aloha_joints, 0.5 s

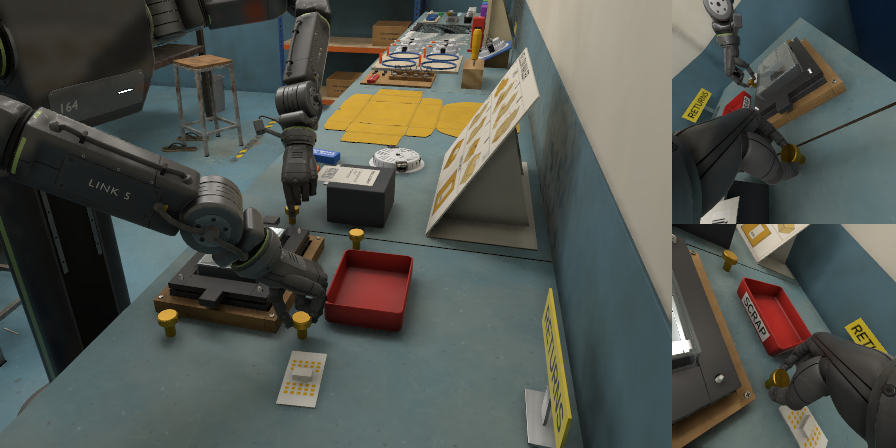R joints 95 33 -125 79 107 -23 -8, 614 -132 31, 0 0 -100, 71 71 0, 11, tips 12 22 104, 13 55 105, 6 37 53, -9 36 47, -18 35 43. L joints 107 50 -139 122 61 -18 27, 426 134 31, 0 0 -100, -50 86 0, 12, tips 14 -22 105, 13 -54 105, 6 -38 52, -9 -36 47, -19 -36 42. Torso joints 661. Base. Camera 929 -600 473, -43 77 -47, 87 49 -1
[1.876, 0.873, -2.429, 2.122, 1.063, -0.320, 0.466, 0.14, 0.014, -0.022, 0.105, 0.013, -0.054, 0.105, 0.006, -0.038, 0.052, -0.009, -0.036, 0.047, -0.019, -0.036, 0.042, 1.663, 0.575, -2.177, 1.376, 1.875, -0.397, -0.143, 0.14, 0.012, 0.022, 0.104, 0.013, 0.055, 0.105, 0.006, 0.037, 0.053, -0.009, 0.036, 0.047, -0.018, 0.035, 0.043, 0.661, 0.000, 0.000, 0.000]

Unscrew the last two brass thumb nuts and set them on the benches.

[1.874, 0.913, -2.376, 2.145, 1.146, -0.371, 0.379, 0.21, 0.014, -0.019, 0.105, 0.012, -0.058, 0.106, 0.006, -0.038, 0.052, -0.009, -0.036, 0.047, -0.018, -0.036, 0.042, 1.692, 0.586, -2.174, 1.395, 1.879, -0.418, -0.136, 0.21, 0.012, 0.019, 0.104, 0.012, 0.059, 0.105, 0.006, 0.037, 0.053, -0.009, 0.036, 0.046, -0.018, 0.035, 0.043, 0.662, 0.000, 0.000, 0.000]
